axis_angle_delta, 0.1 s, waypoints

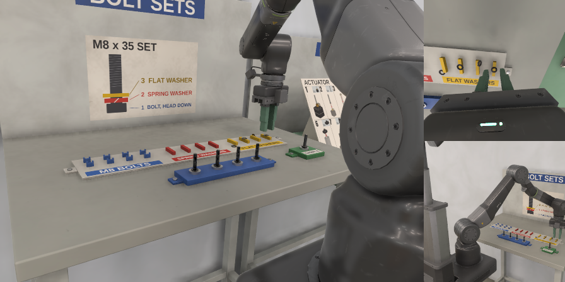R 595 -318 902, 0 0 -100, 18 -98 0, 25. Base. Camera -58 319 1116, 79 -54 -29, -55 -84 6

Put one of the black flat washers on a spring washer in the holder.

position: 0.0 0.0 -0.5; rotation: 0.44 -0.25 -0.86 0.3
base: 0.0 -0.1 0.0
